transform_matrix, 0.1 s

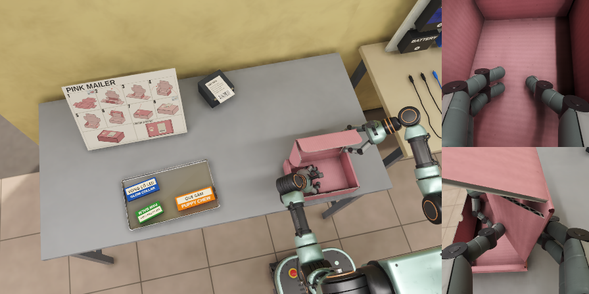R 543 -59 958, -3 82 -57, 100 -3 -9, 29, tips 0 -22 145, 12 24 146, -12 24 146. L 471 42 823, 17 -67 -72, -98 -4 -20, 26, tips 0 22 145, 12 -21 147, -12 -21 147. Base. Camera 145 512 2185, 37 -9 -93, -21 -98 1
right matrix: 0.091 0.995 -0.028 0.543 0.572 -0.029 0.819 -0.059 0.815 -0.090 -0.572 0.958; gripper: 0.029; thumb: 0.000 -0.022 0.145; index: 0.012 0.024 0.146; middle: -0.012 0.024 0.146
left matrix: -0.101 -0.980 0.174 0.471 -0.741 -0.043 -0.670 0.042 0.664 -0.197 -0.721 0.823; gripper: 0.026; thumb: 0.000 0.022 0.145; index: 0.012 -0.021 0.147; middle: -0.012 -0.021 0.147
base: 0.000 0.000 0.000

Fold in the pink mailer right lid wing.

right matrix: 0.114 0.993 -0.044 0.548 0.570 -0.029 0.821 -0.053 0.814 -0.119 -0.569 0.957; gripper: 0.010; thumb: 0.000 -0.008 0.140; index: 0.012 0.014 0.143; middle: -0.012 0.014 0.143
left matrix: -0.103 -0.978 0.179 0.470 -0.749 -0.042 -0.661 0.042 0.654 -0.202 -0.729 0.813; gripper: 0.033; thumb: 0.000 0.029 0.147
